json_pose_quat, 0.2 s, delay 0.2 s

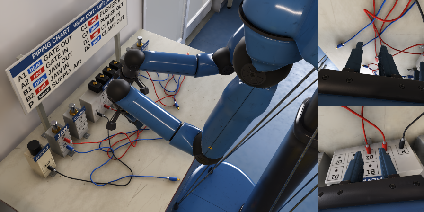R 566 44 110, 33 1 -94, -1 100 1, 34. L 430 141 123, -8 -29 -96, 96 -26 0, 34. Base. Camera 42 733 1030, 29 -59 -76, -87 -49 4
{"right": {"position": [0.566, 0.044, 0.110], "rotation": [0.169, -0.005, 0.986, 0.004], "gripper": 0.034}, "left": {"position": [0.430, 0.141, 0.123], "rotation": [0.092, 0.786, 0.600, -0.118], "gripper": 0.034}, "base": [0.000, 0.000, 0.000]}

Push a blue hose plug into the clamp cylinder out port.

{"right": {"position": [0.544, -0.056, 0.134], "rotation": [0.147, -0.014, 0.989, 0.005]}, "left": {"position": [0.381, 0.064, 0.092], "rotation": [0.052, 0.931, 0.333, -0.143]}}
